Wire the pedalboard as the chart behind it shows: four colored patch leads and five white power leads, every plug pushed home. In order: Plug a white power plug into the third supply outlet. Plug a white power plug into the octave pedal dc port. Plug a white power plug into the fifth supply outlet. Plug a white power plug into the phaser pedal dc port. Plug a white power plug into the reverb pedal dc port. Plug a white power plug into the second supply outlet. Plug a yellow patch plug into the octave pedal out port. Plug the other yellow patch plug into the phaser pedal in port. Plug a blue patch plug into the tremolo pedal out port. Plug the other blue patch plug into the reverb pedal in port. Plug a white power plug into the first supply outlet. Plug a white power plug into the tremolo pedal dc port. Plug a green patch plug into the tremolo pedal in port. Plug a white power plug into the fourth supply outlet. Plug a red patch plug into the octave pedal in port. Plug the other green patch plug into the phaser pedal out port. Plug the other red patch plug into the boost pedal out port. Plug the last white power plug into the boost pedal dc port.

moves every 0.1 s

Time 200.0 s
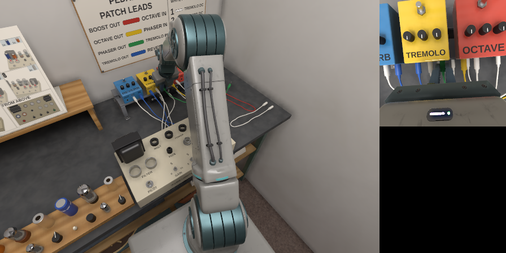C549 R469644434479593531583500556012e504545343 E470550

hold
R499500500500500500510
hold
R499500501
hold
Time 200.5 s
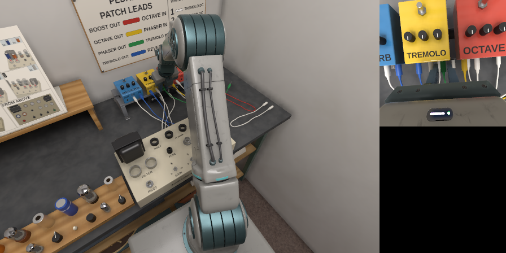C549 R468644434479593531583500556022e504545344 E470550

hold
R501500499
R501498498
R503490496
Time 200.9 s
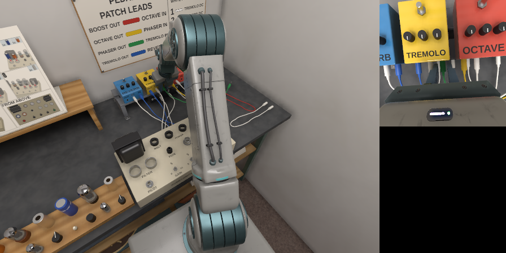C549 R469644434479593531583500556022e504545343 E470550

R507481494501501500500
R518475492501504500500
R530474491500507500500
R543479493499510500500
